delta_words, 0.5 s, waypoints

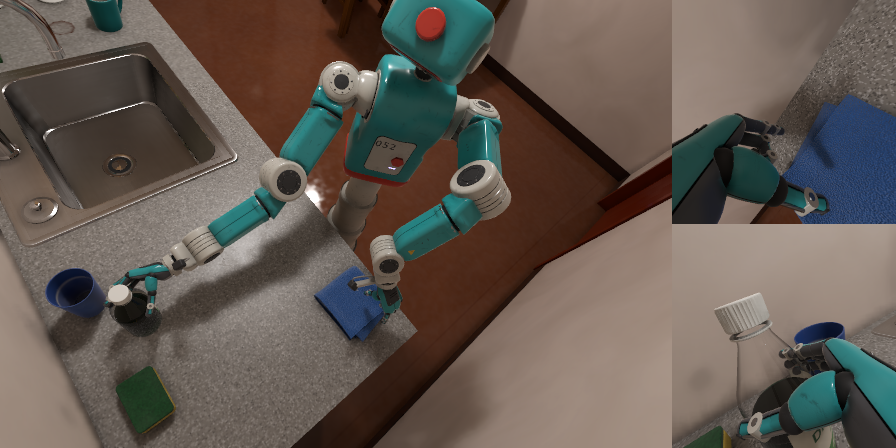R -223 676 181, -21 27 -94, -98 -6 20, 58, tips 11 -6 82, 15 64 84, 3 61 84, -8 61 81, -20 59 72. L 254 721 225, -8 99 11, -58 -14 80, 42, tips 10 5 82, 10 -67 83, 4 -29 49, -6 -27 43, -14 -26 39. Camera 787, 19 85 50, 98 -22 0

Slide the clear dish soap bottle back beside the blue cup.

R down 1 tipaway 0 close 1t500498500i500501500m500501500r500501500l500501500 L right 11 down 27 near 3 ccw 3 close 10t500494500i500507500m500500499r500500500l500500499
